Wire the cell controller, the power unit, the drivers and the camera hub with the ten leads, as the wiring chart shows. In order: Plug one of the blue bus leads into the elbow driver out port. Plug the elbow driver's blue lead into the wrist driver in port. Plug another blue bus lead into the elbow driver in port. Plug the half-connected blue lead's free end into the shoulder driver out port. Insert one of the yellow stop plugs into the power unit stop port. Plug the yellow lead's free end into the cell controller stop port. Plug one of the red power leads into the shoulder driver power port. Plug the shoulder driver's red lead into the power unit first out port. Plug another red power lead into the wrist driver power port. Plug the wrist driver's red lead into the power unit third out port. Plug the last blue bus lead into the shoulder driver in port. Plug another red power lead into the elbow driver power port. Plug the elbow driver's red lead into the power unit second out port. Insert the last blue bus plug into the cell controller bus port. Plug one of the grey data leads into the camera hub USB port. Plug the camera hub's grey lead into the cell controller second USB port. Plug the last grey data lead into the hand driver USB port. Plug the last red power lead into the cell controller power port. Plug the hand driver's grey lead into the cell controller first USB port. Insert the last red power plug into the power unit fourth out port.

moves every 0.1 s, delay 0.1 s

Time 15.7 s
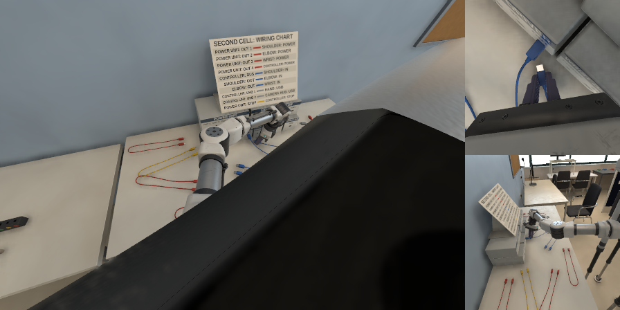C551 R529658399467594510532501595014e482591333 E463551

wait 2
R500495500
R501489499500501500500
R503477498501507500500
R505467495500515500500
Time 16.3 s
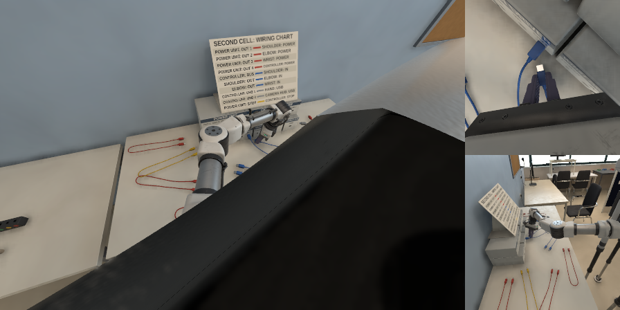C551 R529655398467594511533501594014e482590333 E463551

R509464485500524500500e477478500
R513469474500532500500e473479499
R522482468500537501500e476487497
R531493472500538500500e490494499
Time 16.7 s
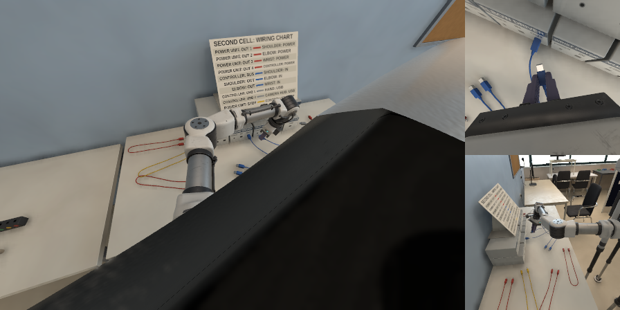C551 R534642391474594523566500575014e473582333 E463551

R532504489500536501500e500500500
R527509510500531500500e506501501
R515514524500521500500
R503515531500512500500
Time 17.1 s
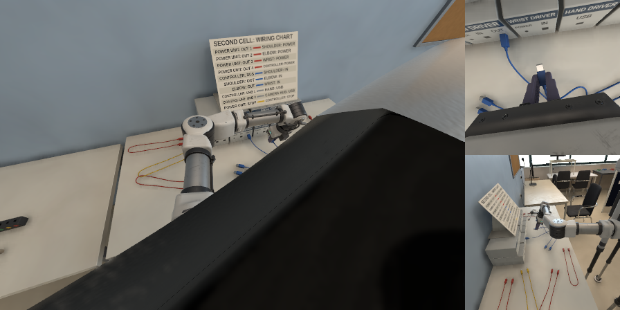C551 R545643389487593533593500536014e471580333 E463551

R496514531500506500500
R494513526
R495509519
R496505512
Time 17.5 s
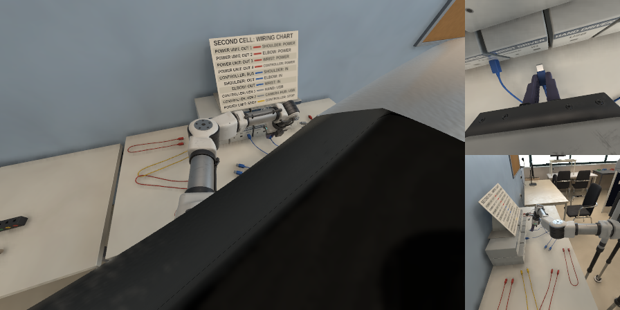C551 R544648400489594534596501529014e475583333 E463551

R498502507
hold
hold
hold
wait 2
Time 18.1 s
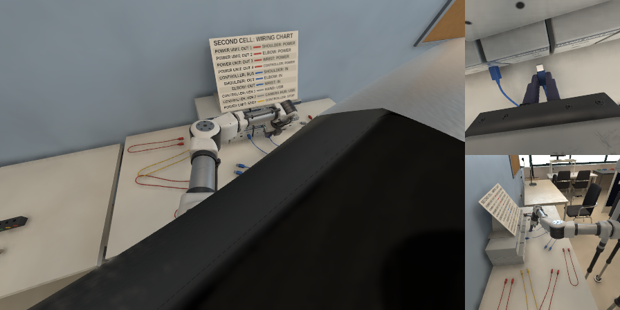C551 R543649403489593534596501529014e476585333 E463551

hold
R499501501
R499502503
R498503504500500499500
R498503505
R498502505
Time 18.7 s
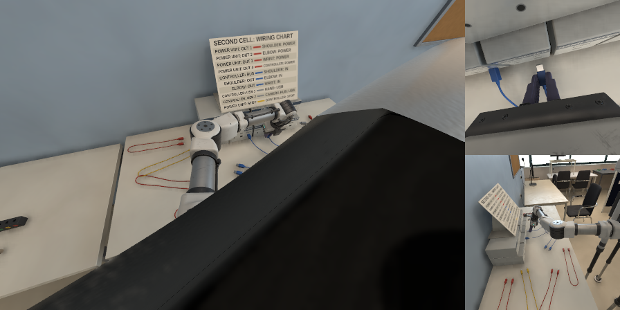C551 R543650404489593534596500529014e476585333 E463551

R499502504501500500500
R499502504
R498502505e503497501
R498501506
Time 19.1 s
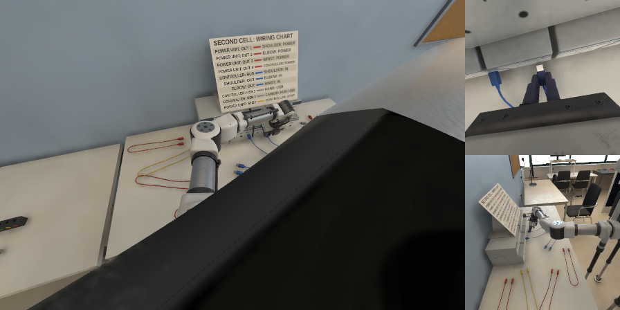C551 R542651406490593535596500529014e476586333 E463551

R498500506
R498500506
R498499506
R497499507
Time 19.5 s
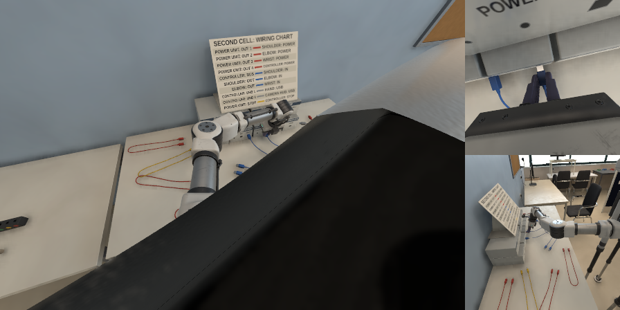C551 R542652408490593534596500529014e477586334 E463551

R497499507
R497500509
R496500510
R496500511
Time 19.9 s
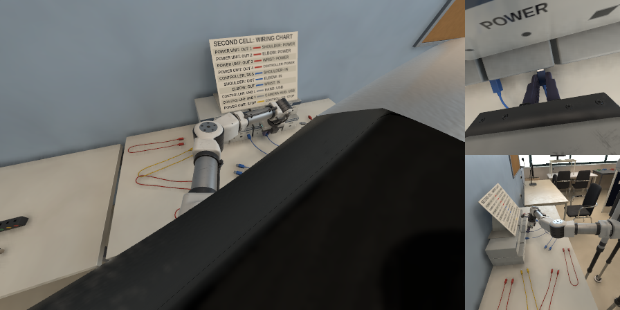C551 R541652409490594533596500529014e478586334 E463551

R496500509
hold
hold
R498500504
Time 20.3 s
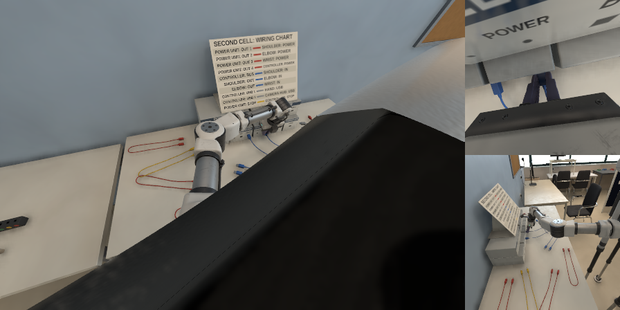C551 R541652410490594533596500529014e479586334 E463551

R499500500
R499500499
hold
hold
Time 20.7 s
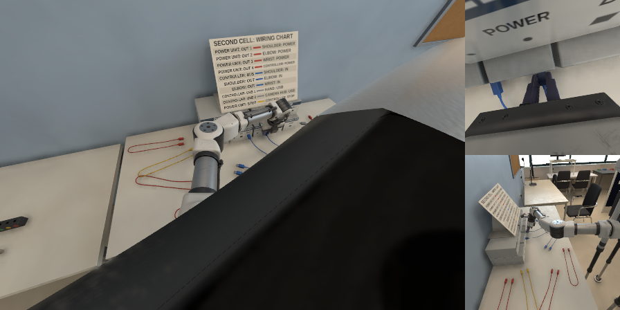C552 R541652410490593534596499529014e478586333 E463551

R499499499500499500511
hold
hold
hold
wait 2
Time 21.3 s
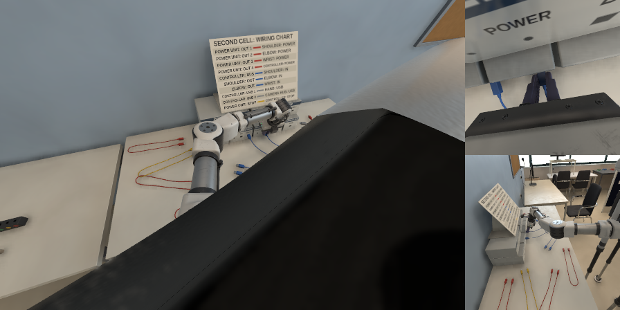C552 R541652410490593535596499529014e478586333 E463551

hold
hold
hold
R502498497
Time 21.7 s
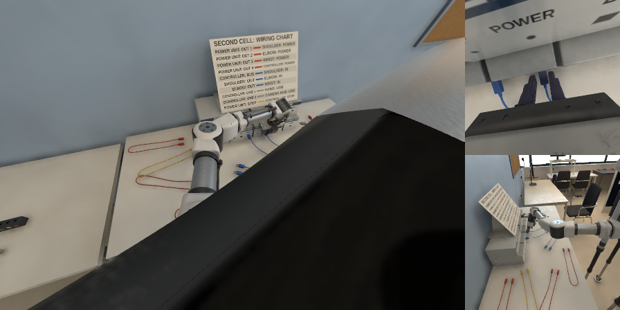C551 R541651410490593535596499530025e477586333 E463551

R503494492
R505487484500498500500
R506481477500494500503e495486501
R504478468499488500500
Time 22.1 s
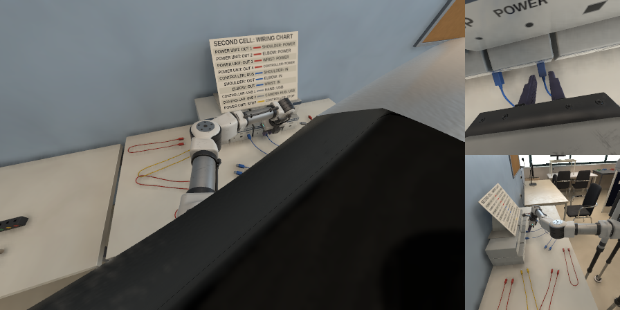C551 R543648405489593535595499531025e476585333 E463551

R498479461499481500500
R484484456499475500500
R469490453499471500500e474497496
R456496452499469500500e463501492
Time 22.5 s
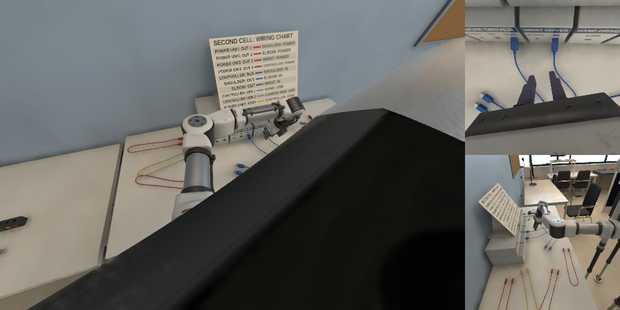C551 R539640389480593530582499557028e471580333 E463551

R448500452499469500500e458504489
R445503453498470500500e455495486
R446505455498471500500e456488484
R455506462499475500500
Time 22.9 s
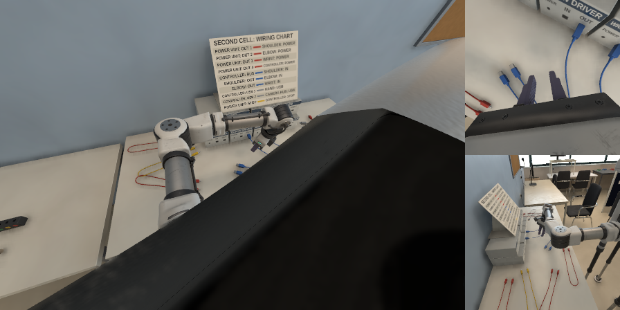C551 R519639369471594518551499586028e454579328 E463551

R465512470499480500500
R479515482499488500500
R489514491499494500500e493489497
R496510497e499485500
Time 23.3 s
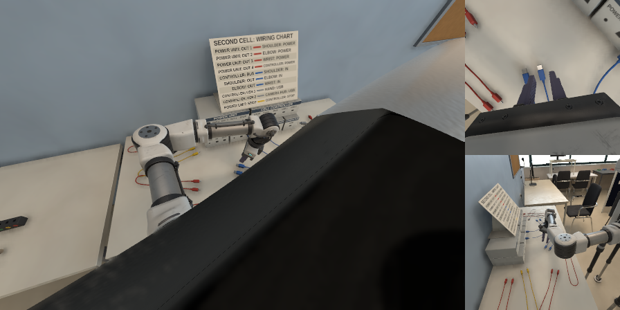C552 R506645358468594510529500596028e442579322 E463551

R499504499e501492501
R500503500
hold
hold
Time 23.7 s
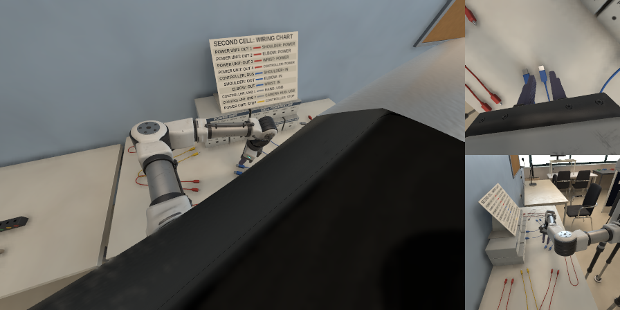C551 R506647358467594510528500596028e442577323 E463551

hold
R500506499500499500500
R500512499
R501518499
R501520499500499500500
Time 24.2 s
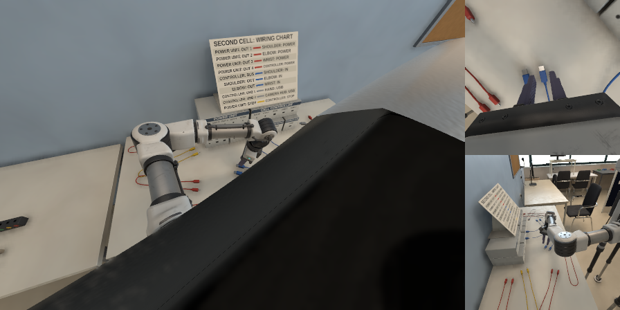C551 R506649358467594510528500596028e442579323 E463551

R501519499
R500515499e503506501
R500510500e502501501
R500505501e502500501
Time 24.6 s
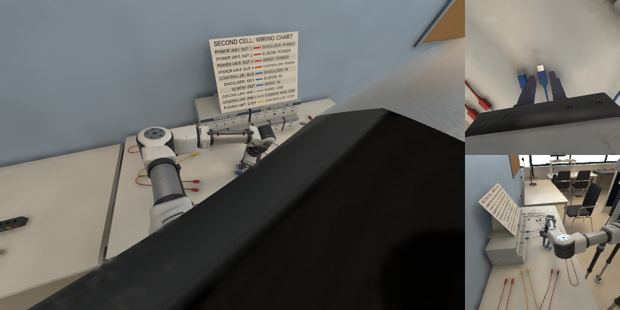C551 R506657357467594509527500596028e443583323 E463551

R500502500
hold
R500500500500500500472
hold
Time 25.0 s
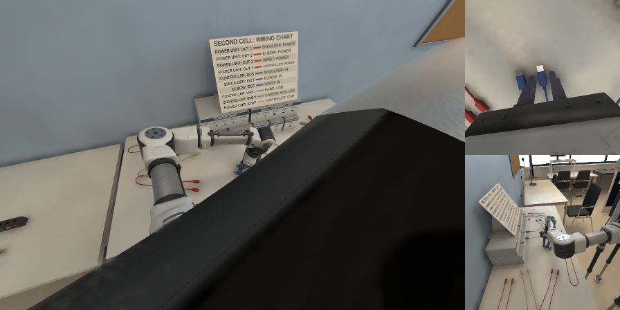C551 R506658357467594509527500596028e443583323 E463551

R500500500
hold
hold
hold
hold
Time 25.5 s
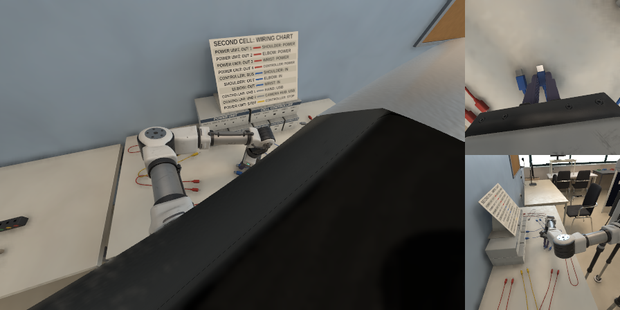C551 R506658357467594509527500596014e443583323 E463551

hold
R500495500
R501490501500502500500
R502480503500508500500
R504472506500515500500
R506465512500525500500e496474498
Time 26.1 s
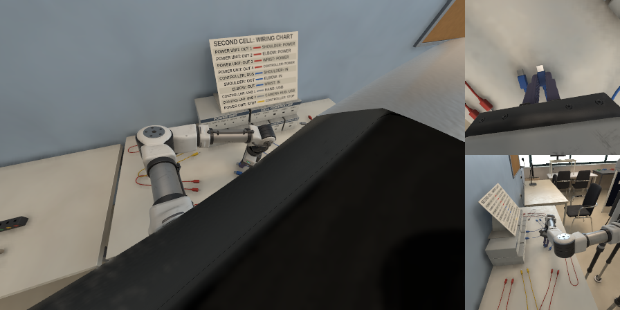C551 R506654358468594511531500595014e442581323 E463551

R509466518500533501500e497474498
R513476525500539501500e498479498
R515490531500540501500e499491499
R513501537501537500500e500499500
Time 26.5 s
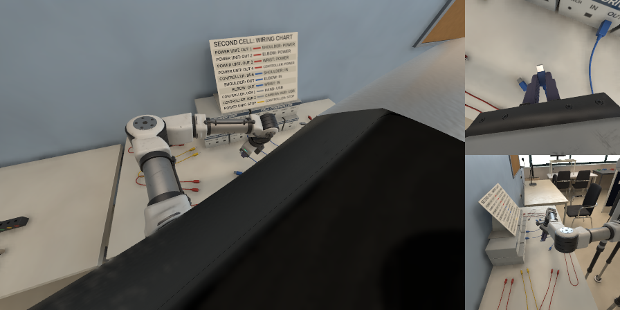C551 R510641365474594524569501573014e441571323 E463551

R509509539501532500500e499505500
R502514539501523500500e501508501
R495516537501514500500e501510501
R492515532501507500500e503509502
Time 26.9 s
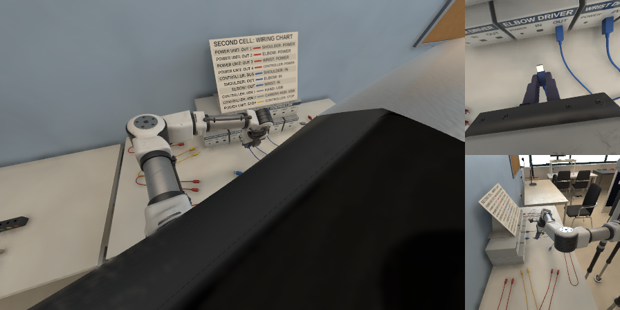C551 R514644380487594533594501535014e442572323 E463551

R492514526e503510502
R494510518e505507503
R496506512
R498503506
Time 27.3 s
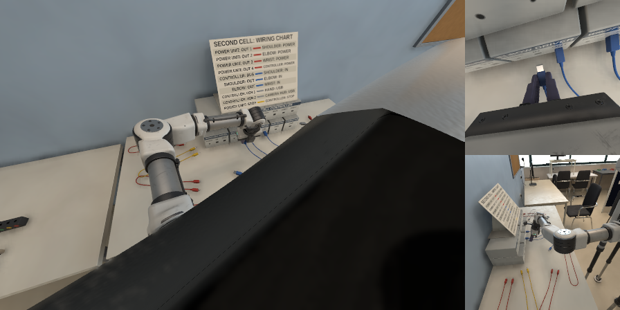C551 R511650391489593534596500529014e444576324 E463551

R499501503
hold
hold
hold
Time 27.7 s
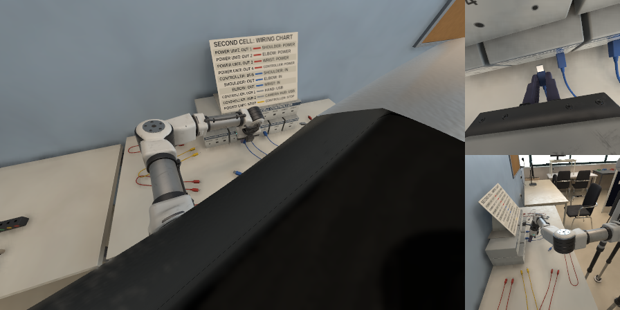C551 R510650393489593534596500530014e444577324 E463551

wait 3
R500502502
R499503503
R499504503
R499503503500500499500
R500503503
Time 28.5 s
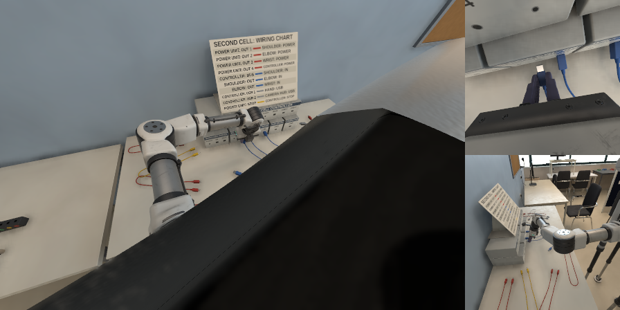C551 R510651394489593534595500530014e444578324 E463551

R499502504
R499501505
R498501505
R499500505
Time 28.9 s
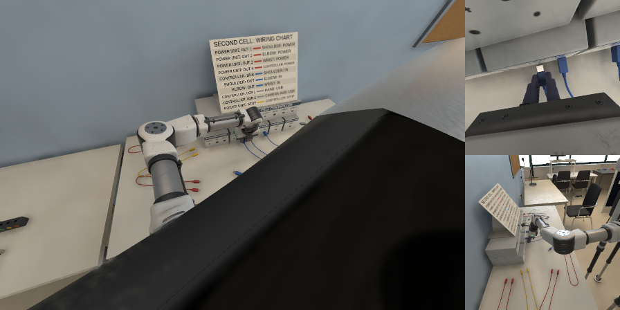C551 R509652396490593534595500530014e444579324 E463551

R499500506
R498500506
R498500507
R497500508
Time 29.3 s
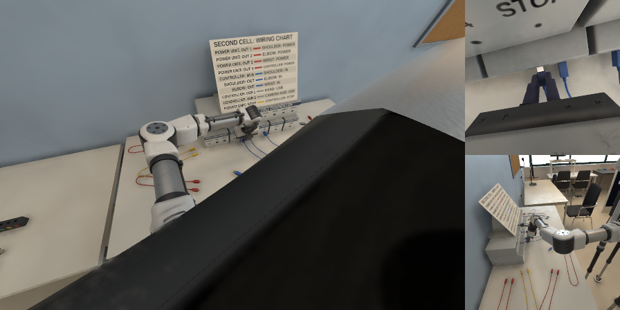C551 R509652398490594534596500530014e445579325 E463551

R497500508
R497500510
R496500511
R497500510
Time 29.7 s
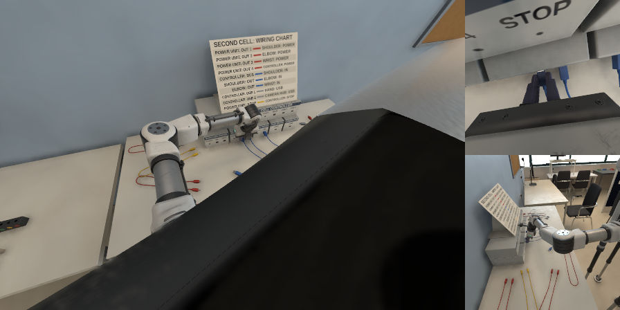C551 R508652400490594533596500530014e446580325 E463551

R497500508
hold
hold
R499500503
R500500500e499496500
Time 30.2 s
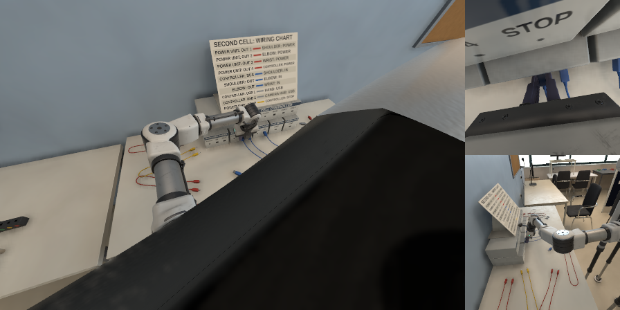C551 R508652400490594532596500530014e446580325 E463551

R500500499
hold
hold
R500500499500500500511
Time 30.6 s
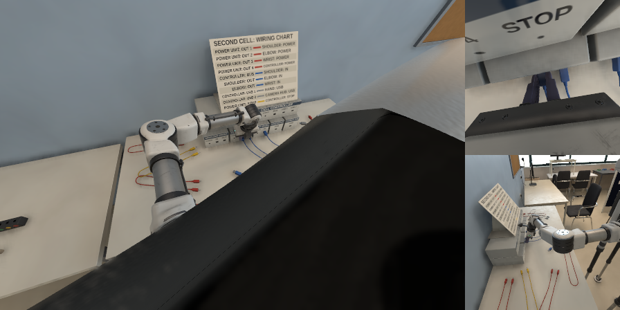C551 R508652399490593534596500530014e446578325 E463551

hold
hold
hold
R500499500
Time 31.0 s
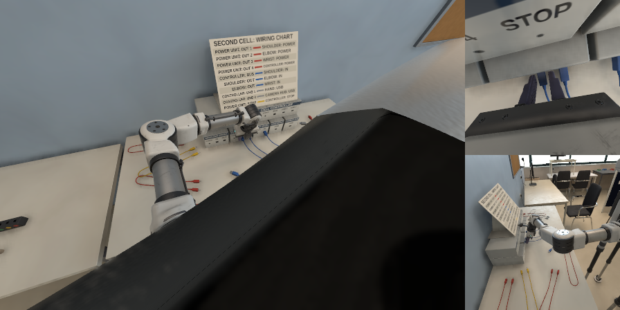C551 R508652399490593534596499529025e446578325 E463551

R501497497
R502493492
R504486484500497500500
R507481476499494500503
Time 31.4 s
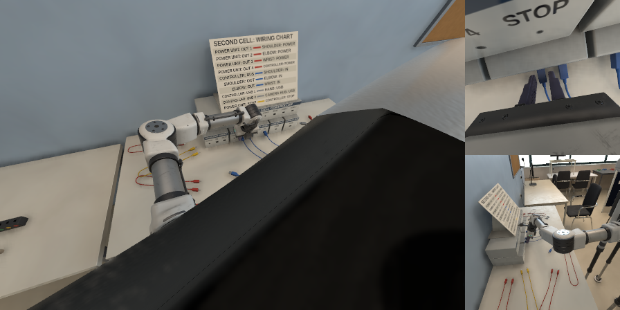C551 R509650397490593534595500530025e444577324 E463551

R511478465499487500500e499484499
R512479456499481500500e502482500
R506484447499475500500
R497491440499471500500
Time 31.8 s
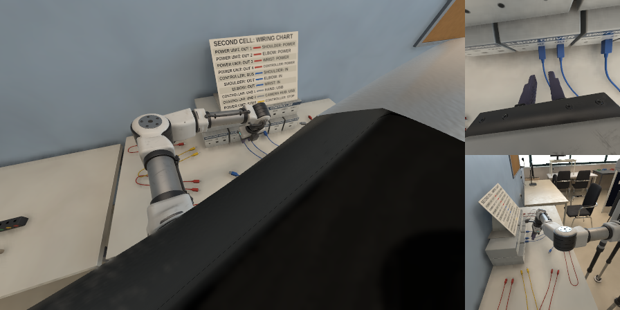C551 R513641382483594531587500549028e444570324 E463551

R485498436499469500500e485498492
R477503437499470500500e481500489
R476509447499475500500
R479513459499480500500
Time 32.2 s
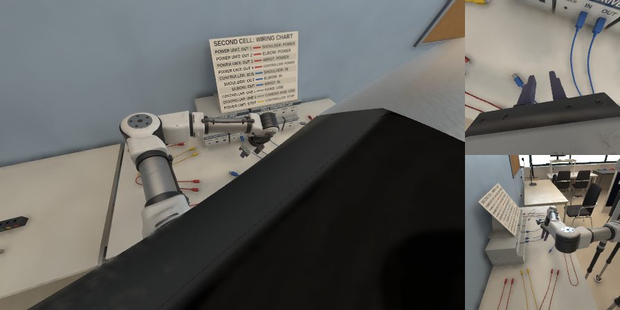C551 R507640356473594521560499580028e437571320 E463551

R486515475499488500500
R493514487499494500500
R498510495
R500506499
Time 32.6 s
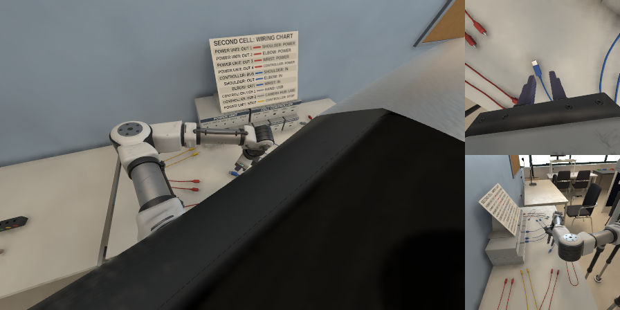C551 R502645347470594517547499588028e434574318 E463551

hold
R500501500
hold
hold
R496505499500496500500
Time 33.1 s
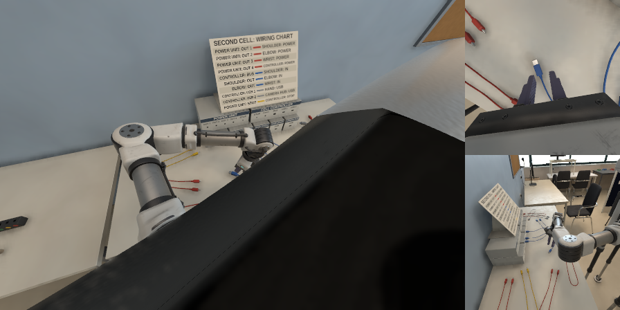C551 R502647347470594516547500588028e434575318 E463551

R491511499500493500500e498505498
R489517498500491500500e497506498
R489520498500492500500
R493519499500495500500
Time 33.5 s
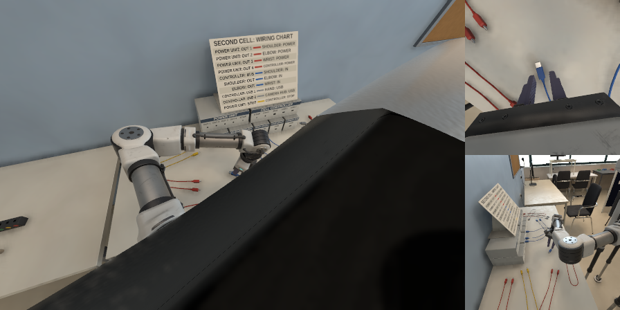C551 R499651346469594513539500592028e433577317 E463551

R497516500
R500511500
R500506500
hold
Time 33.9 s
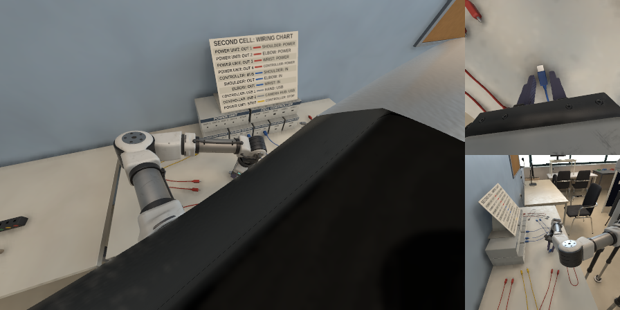C551 R497657346468594512535500594028e432581316 E463551

hold
R500500500500499500472
hold
R500500500500500500500
hold
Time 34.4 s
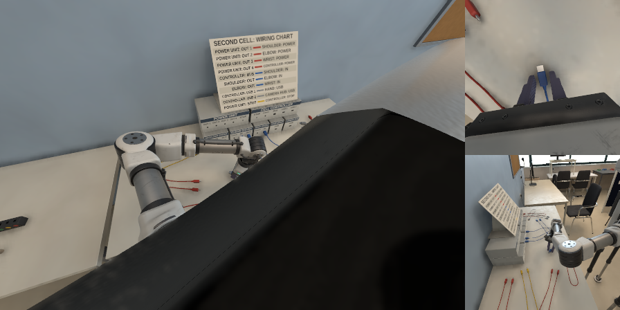C551 R497658346468594512534500594028e432581317 E463551

hold
hold
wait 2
R501496500
R501490500500502500500
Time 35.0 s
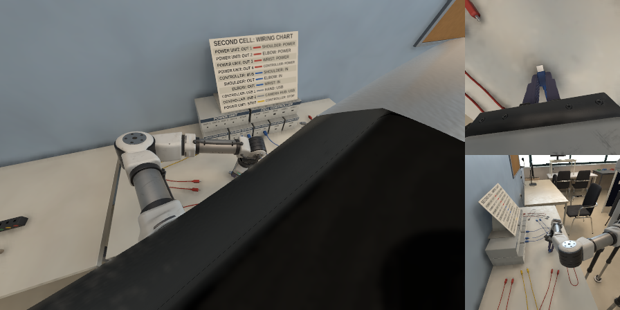C551 R497657346468594512535500594014e432581316 E463551

R501479503500507500500
R500470507500514501500
R499465514500523501500e493471494
R498466522500531500500e490469490
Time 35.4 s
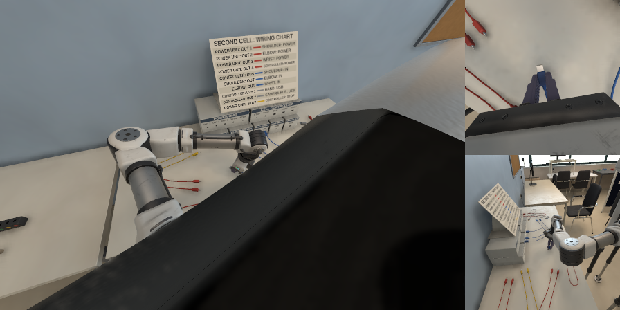C551 R498648348469594516548500588014e431577316 E463551

R494477532500537500500e485478486
R490491541501538500500e484489485
R487504545501535501500
R486510546501529500500
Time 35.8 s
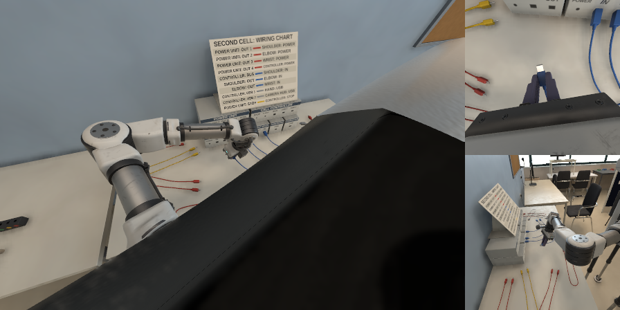C551 R495641362481594530585500553014e426568311 E463551

R487514542501520500500e496508497
R488516538501511500500
R491515531501505500500
R493513525
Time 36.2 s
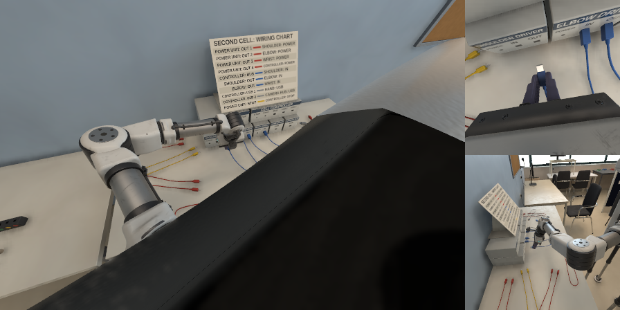C551 R489646379489593534595501530014e424570309 E463551

R495509517
R497505511
R499502505
R499501502
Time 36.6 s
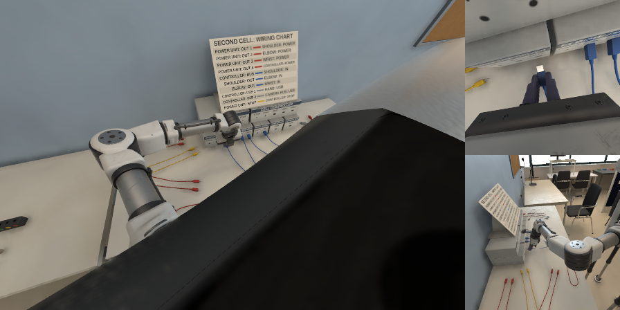C551 R488650385489593534596500530014e425574311 E463551

hold
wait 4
R500501501
R500502502
R500503503499500500500
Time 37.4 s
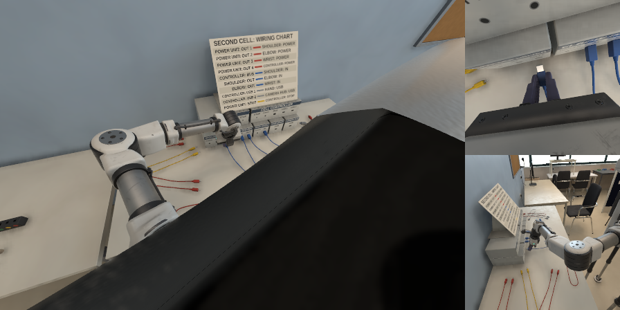C551 R487650386489593534595500530014e425574311 E463551

R499503504
R499503504
R499503504
R499502504e501498503
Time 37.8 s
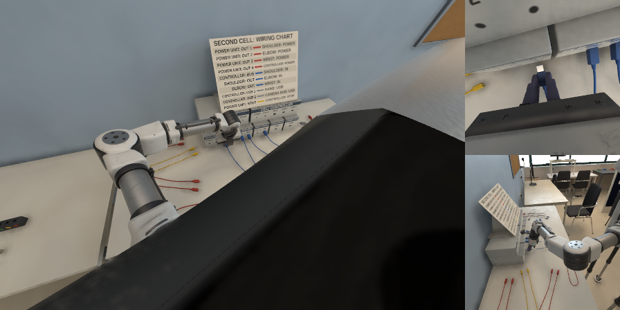C551 R487651387489594534595500530014e426575312 E463551

R498501505
R498500506
R498500506
R499500506
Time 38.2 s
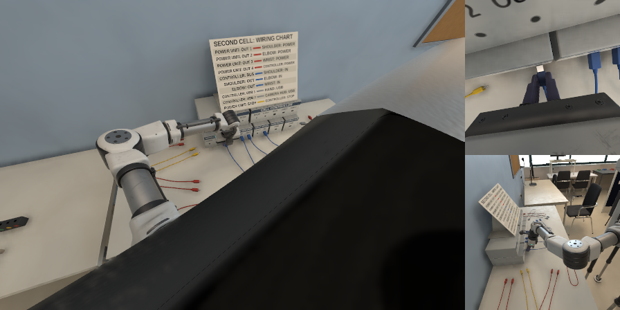C551 R486652390489594534595500530014e427576313 E463551

R498500506
R498500507
R498500508
R498500508
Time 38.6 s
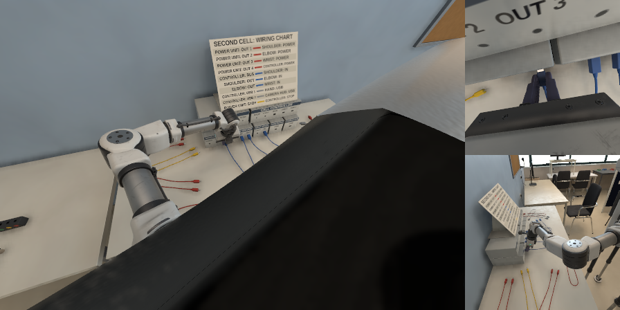C551 R486652391489594533595500530014e428576313 E463551

R497500510
R496500511
R497500509
hold
